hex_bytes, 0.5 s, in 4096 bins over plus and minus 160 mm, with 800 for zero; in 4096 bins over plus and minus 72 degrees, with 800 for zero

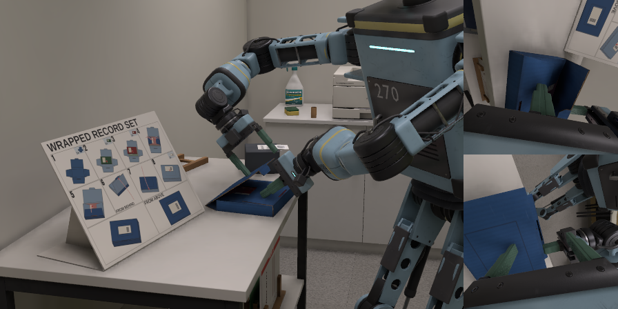R 71 447 1708, 63 74 -23, 69 -67 -27, 98. L 84 519 1638, -73 62 27, -58 -78 23, 0. Base. Camera 564, 0 24 97, 100 1 0

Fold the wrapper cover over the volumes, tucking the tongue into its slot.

8006E47E98137FE7FD1C4800800800800800800FFF800800800
